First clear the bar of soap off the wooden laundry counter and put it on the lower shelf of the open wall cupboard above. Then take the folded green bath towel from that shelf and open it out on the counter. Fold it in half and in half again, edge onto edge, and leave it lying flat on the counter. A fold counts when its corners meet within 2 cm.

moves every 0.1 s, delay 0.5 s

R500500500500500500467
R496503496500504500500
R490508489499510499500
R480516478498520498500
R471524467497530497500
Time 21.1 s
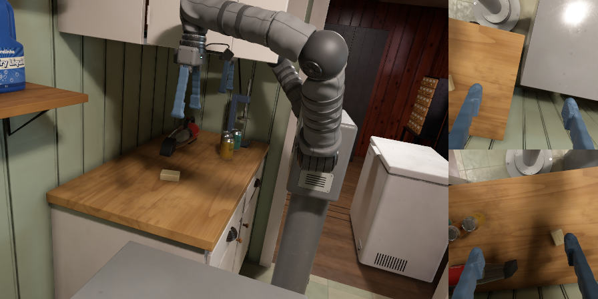C518 R510548589500600500476500403124e567508645 L482548462500600500476500403124e552499419

R464530460496537497500
R460533456495541497500
R460535455495542498500
R460536456494543498500
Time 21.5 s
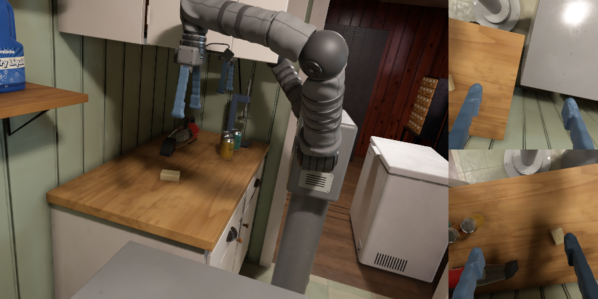C518 R509549588500600499471500404117e566509645 L482548462500600500476500403124e552499419

R462536459493543499500
R464536463492543500500
R467537468492543501500
R469537473491543502500
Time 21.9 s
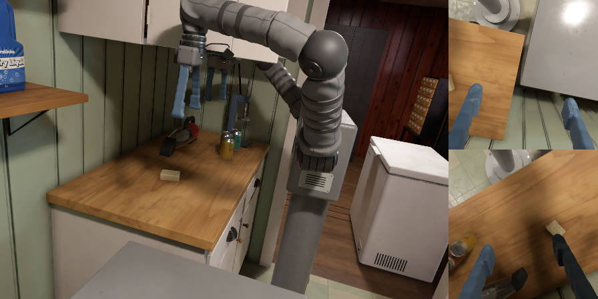C518 R499558576503600495438498422091e554513638 L482548462500600500476500403124e552499419

R472538477490543503500
R474538481490543504500
R477538485489543505500
R479539488489542505500
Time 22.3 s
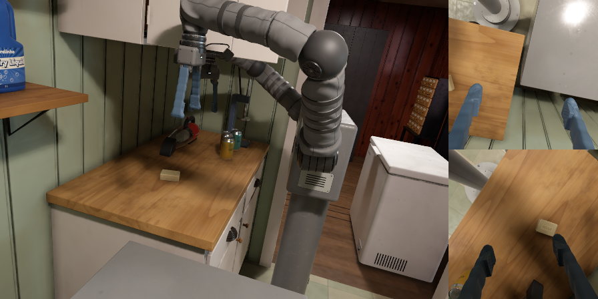C518 R486570562501599487408496462091e540523631 L482548462500600500476500403124e552499419

R482539492488542506500
R483540496488542507500
R486539500488542508500
R488539503488541509500e503537519
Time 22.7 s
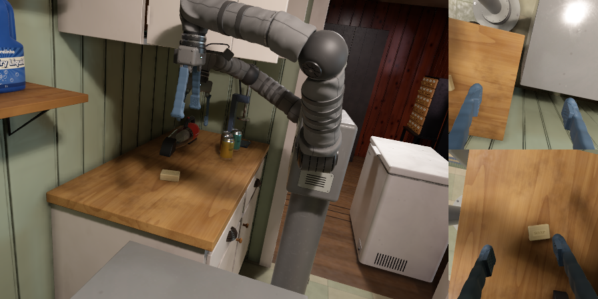C518 R479580556492598481400492500091e536531632 L482548462500600500476500403124e552499419

R490539506488541510500
R491540509488541511500
R492540511488541512500
R494540512488541512500
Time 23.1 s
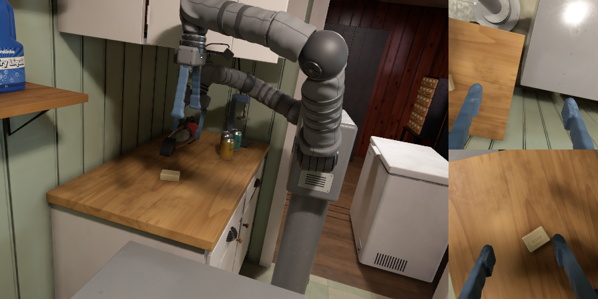C518 R473592553476594476411488543091e535542637 L482548462500600500476500403124e552499419

R494540512488540512500
R495540513489540512500
R495535512490536511500
R496529510492531509500e491511489
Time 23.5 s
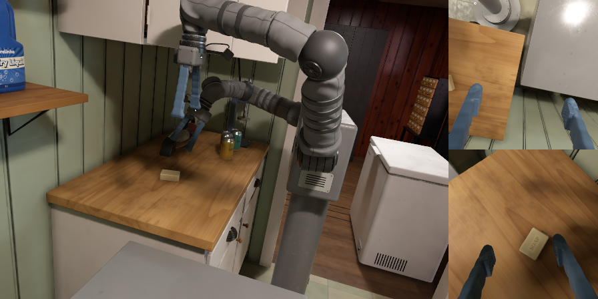C518 R470604555458588480438488578091e535552642 L482548462500600500476500403124e552499419

R497520507494522507500e493502490
hold
hold
hold
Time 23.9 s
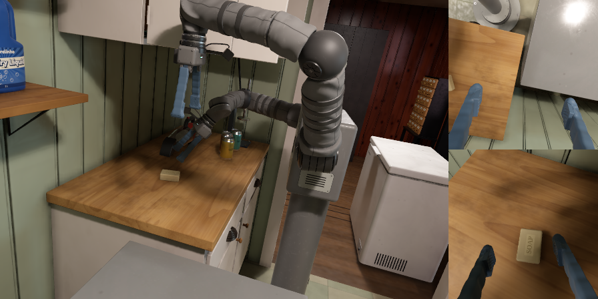C518 R468617559441580491477494597091e535562644 L482548462500600500476500403124e552499419

hold
hold
R500501500
R497508500e499498498
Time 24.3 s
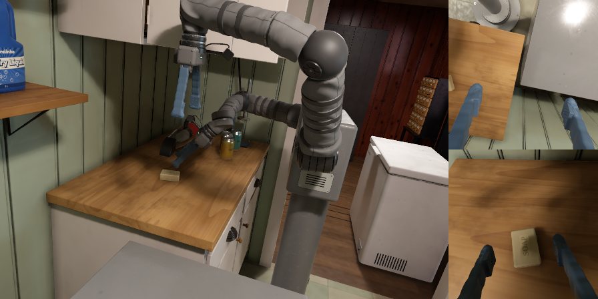C518 R467623561435576500500500600091e533565641 L482548462500600500476500403124e552499419

R495516500e498498496
R492525500500500499500e496503495
R490530500e496510495
R489533499e495511494
R489533499e495509493
R490532499e495509493
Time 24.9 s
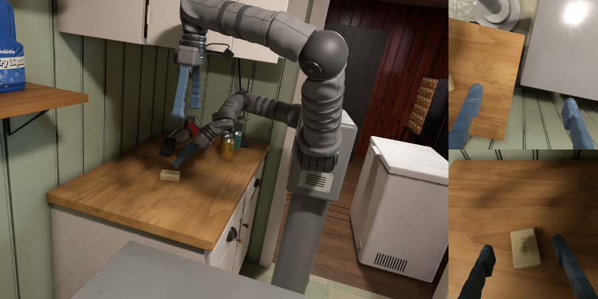C518 R467624561434575501501500600091e533564640 L482548462500600500476500403124e552499419

R491528500e496510494
R494520500
hold
hold
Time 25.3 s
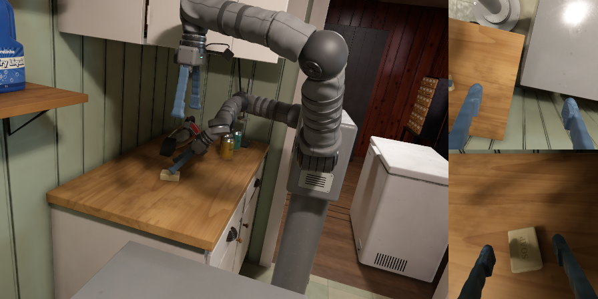C518 R464633561435576501501500600091e531567638 L482548462500600500476500403124e552499419

hold
hold
hold
R500500500500500500460
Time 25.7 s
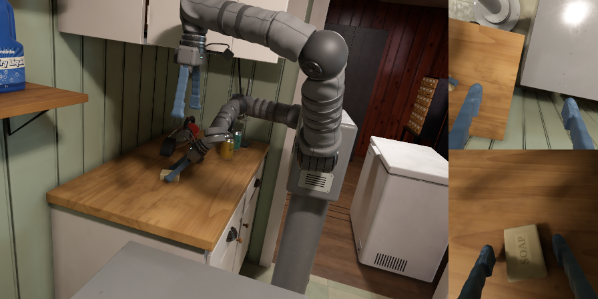C518 R461641561435576501501500600091e530569637 L482548462500600500476500403124e552499419

R500500500500500500460
R500500500500500500460
hold
hold
R500500500500500500471
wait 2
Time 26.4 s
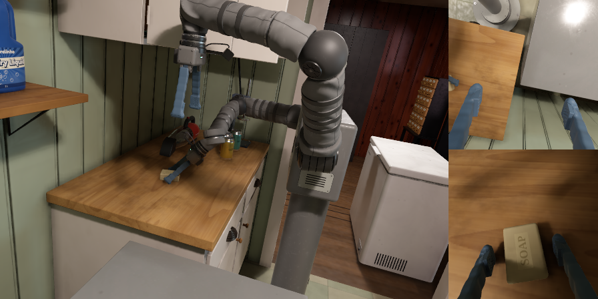C518 R461641561435576501501500600091e530570637 L482548462500600500476500403124e552499419

hold
hold
hold
hold
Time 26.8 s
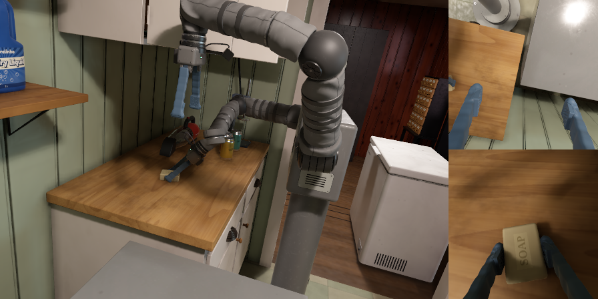C518 R461641561435576501501500600054e530570636 L482548462500600500476500403124e552499419

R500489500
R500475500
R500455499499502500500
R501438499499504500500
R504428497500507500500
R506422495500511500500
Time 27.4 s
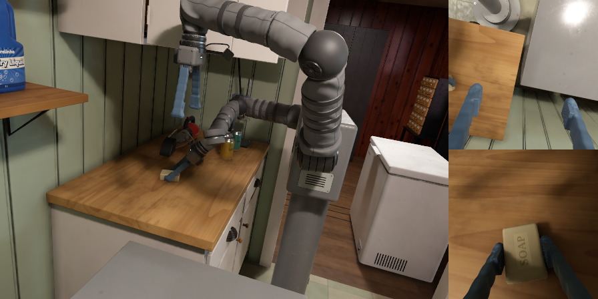C518 R461641561435576501501500600054e530570636 L482548462500600500476500403124e552499419

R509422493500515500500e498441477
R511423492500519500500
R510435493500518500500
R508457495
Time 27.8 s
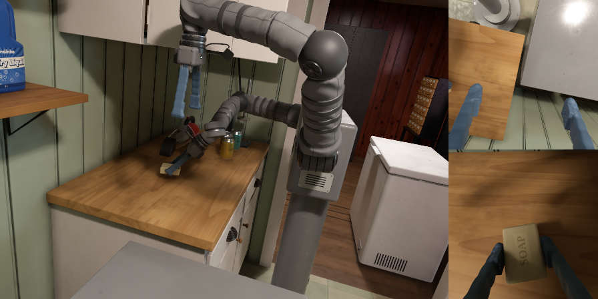C518 R461631561435576501502500600054e531564637 L482548462500600500476500403124e552499419

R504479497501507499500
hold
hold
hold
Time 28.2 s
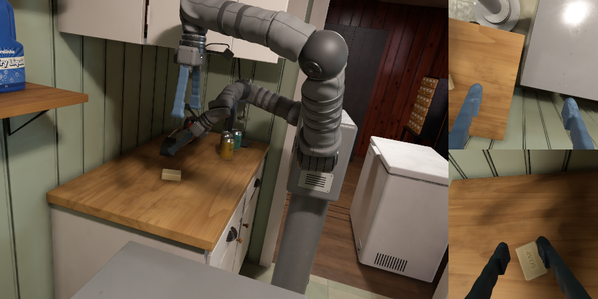C518 R463608559435576509515501599044e530547632 L482548462500600500476500403124e552499419

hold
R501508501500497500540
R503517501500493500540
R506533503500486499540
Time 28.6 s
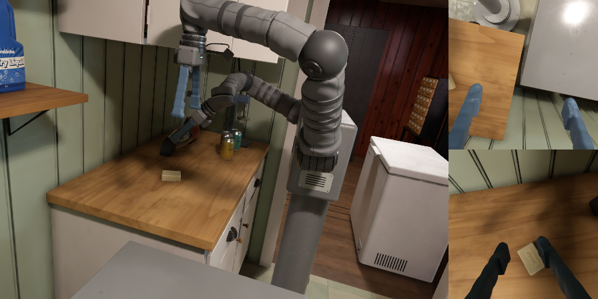C518 R465597558437576517526500597044e530538627 L482548462500600500476500403124e552499419

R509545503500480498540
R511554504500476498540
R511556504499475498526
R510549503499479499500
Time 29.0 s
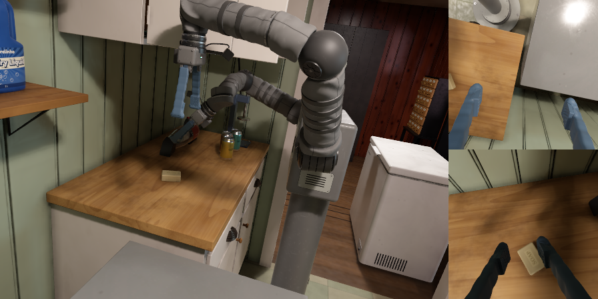C518 R465598558437576516525500597044e530538626 L482548462500600500476500403124e552499419

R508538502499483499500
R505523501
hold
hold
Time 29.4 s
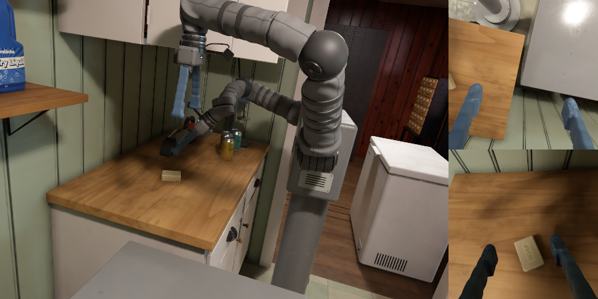C518 R468613559437577502503499600091e532551637 L482548462500600500476500403124e552499419

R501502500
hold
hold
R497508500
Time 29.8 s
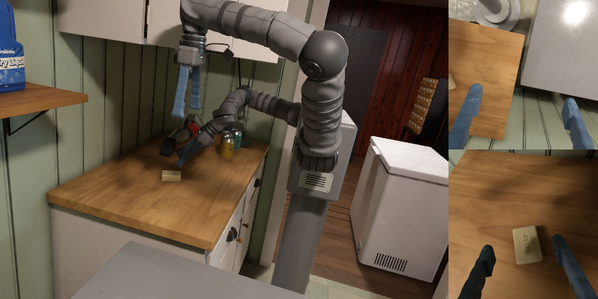C518 R470622560437578493489500599091e535558643 L482548462500600500476500403124e552499419

R493516500
R490526500
R487530500500499500500
R487533500
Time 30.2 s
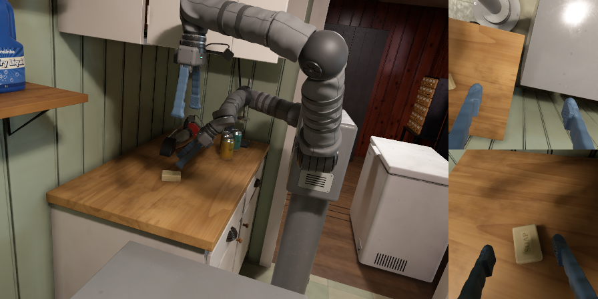C518 R470623560438578492488500599091e535559644 L482548462500600500476500403124e552499419

R486534500
R487532500500499500500
R489528500e496516494
R492520500
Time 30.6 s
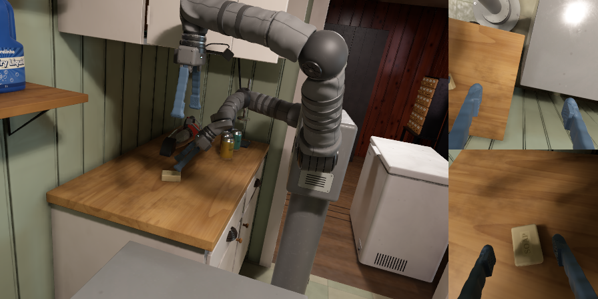C518 R468629560438578492488500599091e534563643 L482548462500600500476500403124e552499419

hold
hold
hold
hold
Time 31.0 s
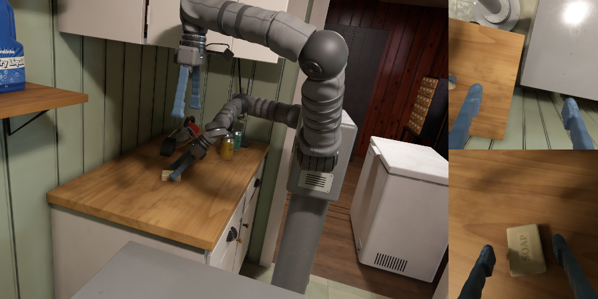C518 R464638560438578492487500599091e533568642 L482548462500600500476500403124e552499419

R500500500500500500460
R500500500500500500460
R500500500500500500460
hold
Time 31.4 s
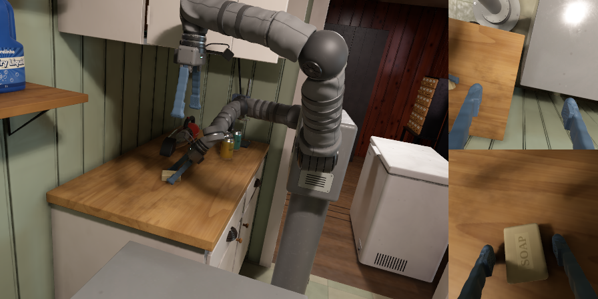C518 R463642560438578491486500599091e533571641 L482548462500600500476500403124e552499419

R500500500500500500460
R500500500500500500474
hold
hold
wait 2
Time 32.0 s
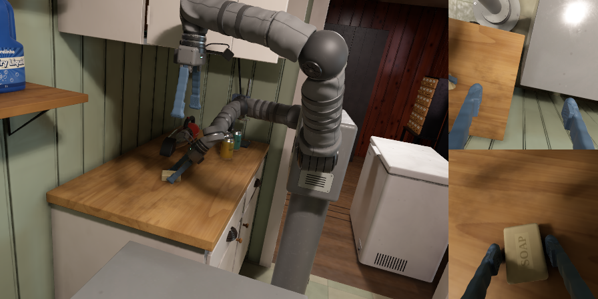C518 R463642560438578491486500599057e533571641 L482548462500600500476500403124e552499419

hold
hold
R500488500
R501475500
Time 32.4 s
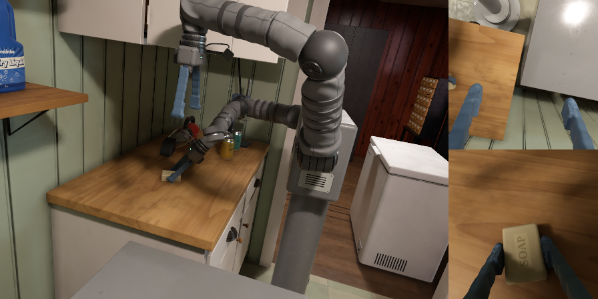C518 R463642560438578491486500599054e533571641 L482548462500600500476500403124e552499419

R501454500
R503438500
R506428500
R509422499
R512421498501501500500e510449501
R514421498e512448500
